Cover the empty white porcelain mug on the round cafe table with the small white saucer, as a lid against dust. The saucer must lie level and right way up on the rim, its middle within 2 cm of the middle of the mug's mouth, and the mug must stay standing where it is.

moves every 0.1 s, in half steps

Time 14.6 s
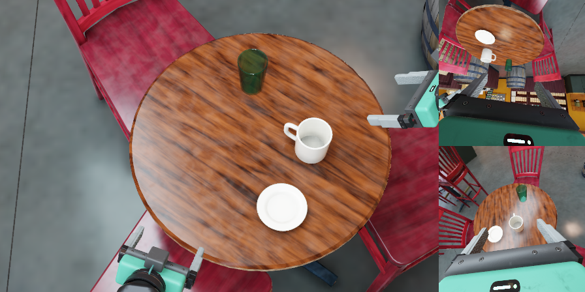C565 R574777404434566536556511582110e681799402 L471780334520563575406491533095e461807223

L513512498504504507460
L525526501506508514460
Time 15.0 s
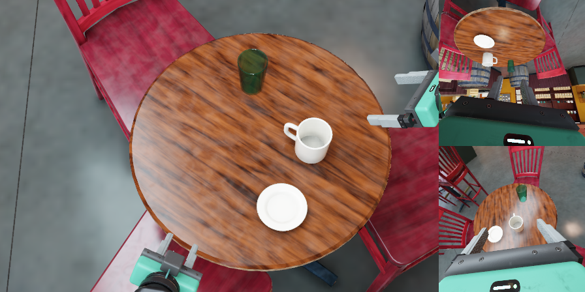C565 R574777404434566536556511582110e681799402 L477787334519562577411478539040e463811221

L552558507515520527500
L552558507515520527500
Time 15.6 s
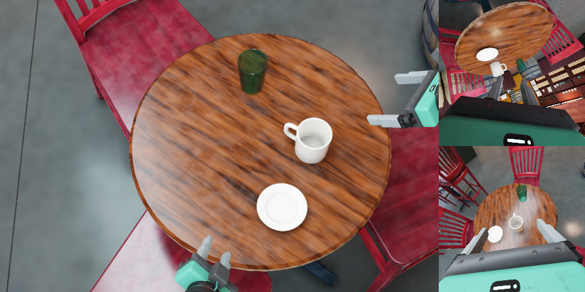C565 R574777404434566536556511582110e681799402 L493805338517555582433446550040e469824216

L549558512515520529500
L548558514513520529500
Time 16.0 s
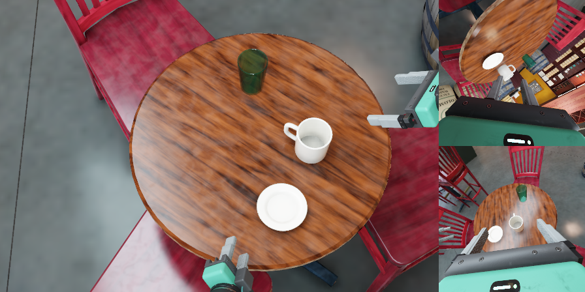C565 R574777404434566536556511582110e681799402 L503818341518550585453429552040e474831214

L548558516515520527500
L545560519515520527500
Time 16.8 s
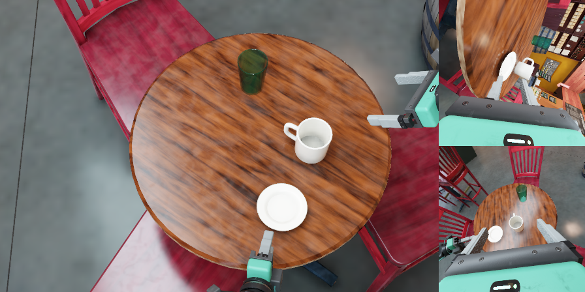C565 R574777404434566536556511582110e681798402 L520843353523541588501409542040e483842217

L521542529511514520500
L513528520506510514500
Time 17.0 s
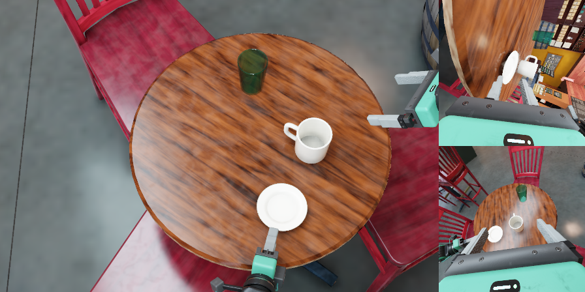C565 R574777404434566536556511582110e681798402 L522847356525539589509408538040e483843219

L507516512
L504508507
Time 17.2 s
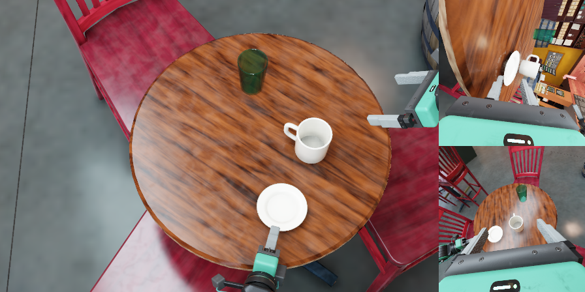C565 R574777404434566536556511582110e681798402 L523849357525539588511408538040e484843221

hold
hold
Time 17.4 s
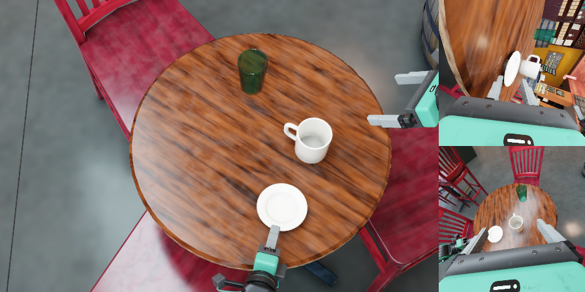C565 R574777404434566536556511582110e681798402 L523849358525540588511408538040e484843221

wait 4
L499496496
hold
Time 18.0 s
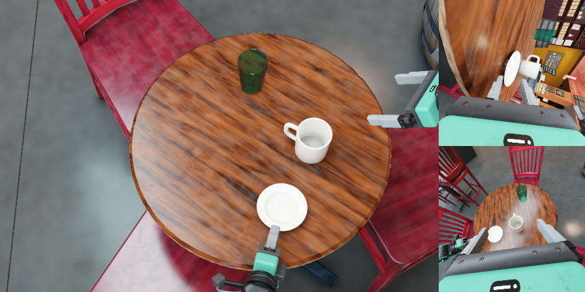C565 R574777404434566536556511582110e681798402 L523849358525540588511408538040e484843221

hold
hold
L504502501502500501500
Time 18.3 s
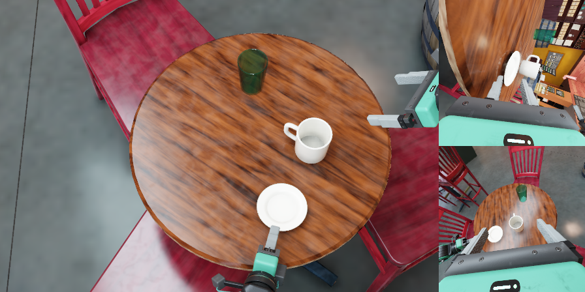C565 R574777404434566536556511582110e681798402 L523849357525540588511408538040e484843221

L505506505
L506512514
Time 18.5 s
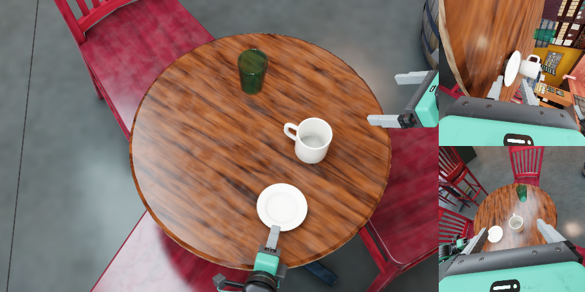C565 R574777404434566536556511582110e681798402 L523849358525539589511408538040e484844222

L507514521
L509512521
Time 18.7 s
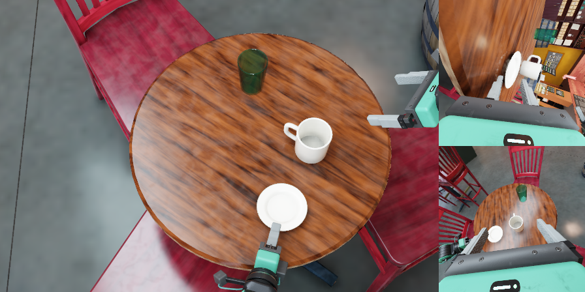C565 R574777404434566536556511582110e681798402 L524851361525539589511408537040e485845224

L510508517
L508506515
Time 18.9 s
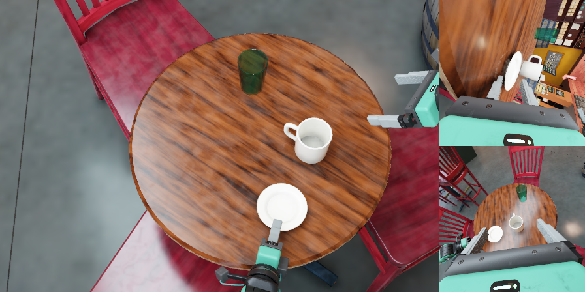C565 R574777404434566536556511582110e681798402 L525852363525539589511408537040e486845226

L506504514
L506500516
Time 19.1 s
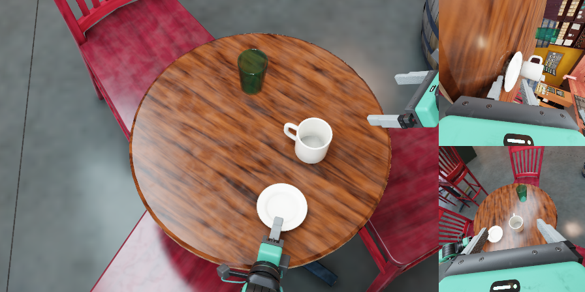C565 R574777404434566536556511582110e681798402 L525853365525539589511408537040e487846228

L504500514
L503500511
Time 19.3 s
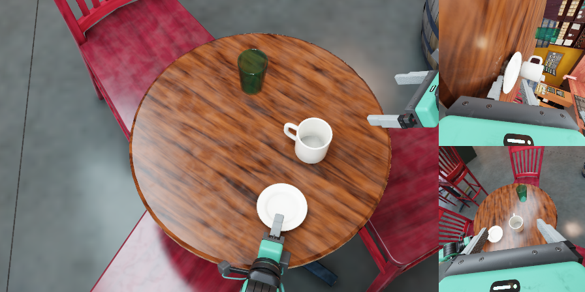C565 R574777404434566536556511582110e681798402 L526853366525539589511408537040e487846229

L502500507
hold
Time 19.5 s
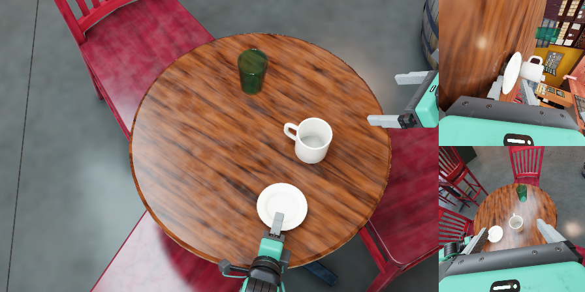C565 R574777404434566536556511582110e681798402 L526853367525539589511408538040e488846230

hold
L502500501502500501460
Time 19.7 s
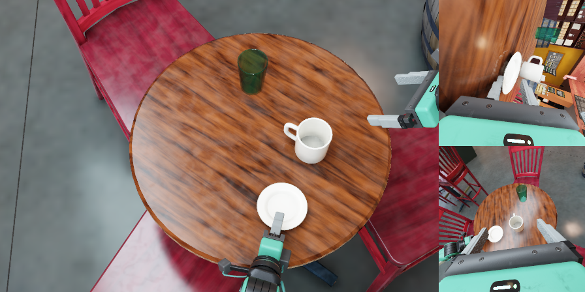C565 R574777404434566536556511582110e681798402 L526853367525539589511408538040e487846230

hold
hold
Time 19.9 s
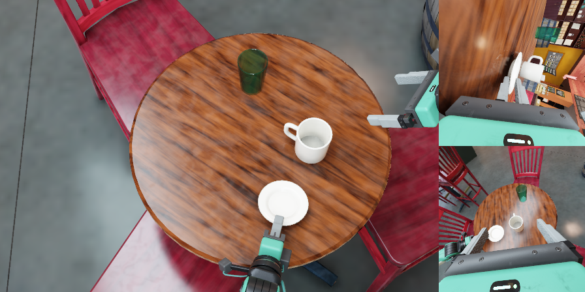C565 R574777404434566536556511582110e681799402 L526853368525539589511408537005e488846230

L499498498500500500500
hold
